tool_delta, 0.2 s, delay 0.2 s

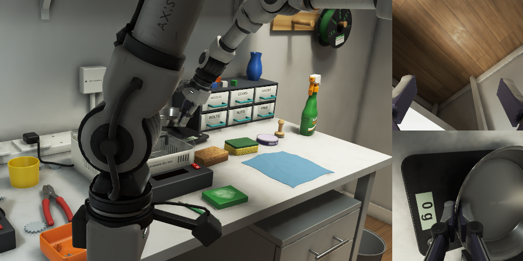R -18 406 1318, -38 92 6, -67 -32 67, 5. L -62 353 390, 0 100 0, -8 0 -100, 96. Camera 477, 2 31 95, 100 -7 0

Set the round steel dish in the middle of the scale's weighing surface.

R499499503499500500495 L500500500500500500500
